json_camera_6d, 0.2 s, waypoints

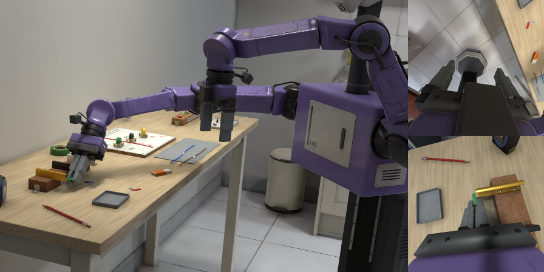R -348 112 1586, -28 85 -45, -94 -15 29, 7. L 27 -11 1466, -8 97 24, -45 -25 86, 94. Camera 1353, 8 -97 -24
{"right": {"position": [-0.348, 0.112, 1.586], "rotation": [-0.180, -0.503, -0.845, -0.943, -0.155, 0.293], "gripper": 0.007}, "left": {"position": [0.027, -0.011, 1.466], "rotation": [-0.891, 0.038, -0.452, -0.446, -0.253, 0.858], "gripper": 0.094}}

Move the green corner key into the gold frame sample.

{"right": {"position": [-0.348, 0.111, 1.586], "rotation": [-0.181, -0.502, -0.846, -0.944, -0.153, 0.293], "gripper": 0.018}, "left": {"position": [0.028, -0.011, 1.466], "rotation": [-0.891, 0.038, -0.451, -0.446, -0.254, 0.859], "gripper": 0.094}}
